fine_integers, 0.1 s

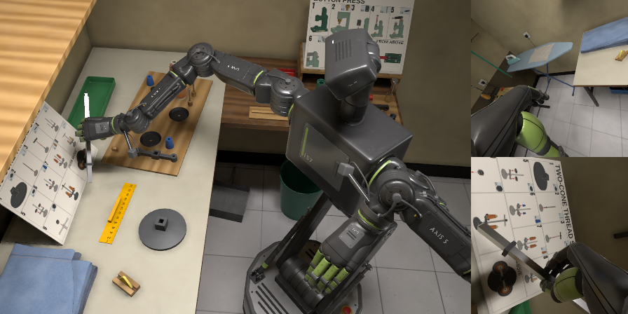R 531 -657 176, 13 -69 -71, 93 -15 32, 9, tips 16 37 124, 21 61 125, 4 60 125, -13 59 121, -27 58 109. L 343 256 448, -1 -1 -100, -100 0 1, 96, tips 15 12 123, 21 -106 124, 4 -106 125, -13 -107 122, -28 -104 102. Base. Camera 793 489 1311, -41 -52 -75, -80 60 2
53101,-65734,17573,19300,14434,-4284,856,1635,3669,12403,2119,6053,12523,363,5995,12452,-1252,5862,12136,-2734,5822,10923,34251,25583,44758,22153,-22163,10,9600,1507,1199,12309,2109,-10566,12423,399,-10620,12530,-1253,-10688,12155,-2814,-10438,10222,0,0,0

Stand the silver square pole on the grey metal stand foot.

52635,-60766,18864,17575,14653,-4836,0,1734,5776,11530,2063,4829,12098,406,5576,12229,-1170,5556,12040,-2707,5824,10923,34213,25599,44767,22154,-22163,11,9600,1507,1198,12309,2109,-10566,12423,399,-10620,12529,-1253,-10688,12155,-2814,-10438,10221,5,3,-1
